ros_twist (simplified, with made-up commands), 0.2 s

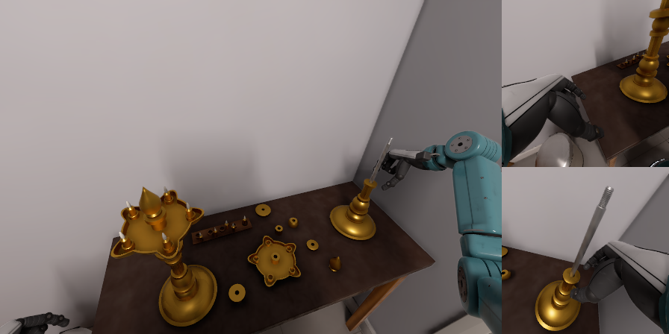R 489 -559 221, 11 33 -94, 95 -32 0, 32, tips 14 15 125, 15 79 125, 6 44 66. L 363 304 125, -1 -49 -87, -100 2 0, 48, tips 15 -4 125, 15 -90 126, 6 -44 74. Base. Head -18 38. Camera 145 -27 652, 75 -24 -62, -31 -95 0

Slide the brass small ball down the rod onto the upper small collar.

right_twist: {linear: {x: -0.094, y: -0.039, z: 0.044}, angular: {x: -0.07, y: 0.02, z: -0.62}}
right_gripper: {position: 0.038}
right_thumb: {thumb_x: 0.000, thumb_y: 0.000, thumb_z: 0.000}
right_index: {index_x: 0.000, index_y: 0.000, index_z: 0.000}
right_middle: {middle_x: 0.000, middle_y: 0.000, middle_z: 0.018}
left_twist: {linear: {x: 0.000, y: 0.000, z: 0.000}, angular: {x: 0.00, y: 0.00, z: 0.00}}
left_gripper: {position: 0.048}
left_thumb: {thumb_x: 0.000, thumb_y: 0.000, thumb_z: 0.000}
left_index: {index_x: 0.000, index_y: 0.000, index_z: 0.000}
left_middle: {middle_x: 0.000, middle_y: 0.000, middle_z: 0.000}
cmd_vel: {linear: {x: 0.000, y: 0.000}, angular: {z: 0.00}}
head: {pan: 0.00, tilt: 0.00}
